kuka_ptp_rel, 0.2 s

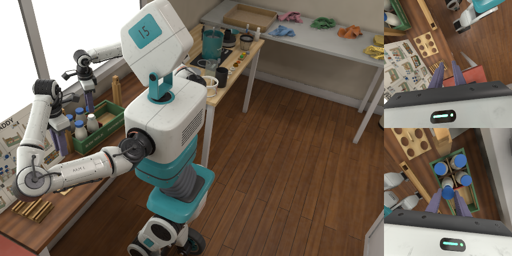R joints 108 19 -102 81 -73 87 6, 505 -72 208, 1 0 -100, 81 -58 1, 39. L joints 118 68 -80 123 -60 113 -44, 310 290 323, 0 0 -100, -96 28 0, 26. Torso joints 363. Base. Camera -458 883 1184, 31 -70 -64, -89 -45 6

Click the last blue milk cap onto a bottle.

R: PTP_REL {A1 -0.80, A2 -0.60, A3 -0.35, A4 -0.61, A5 -0.32, A6 -0.25, A7 -0.16}
R: GRIP(28.9)
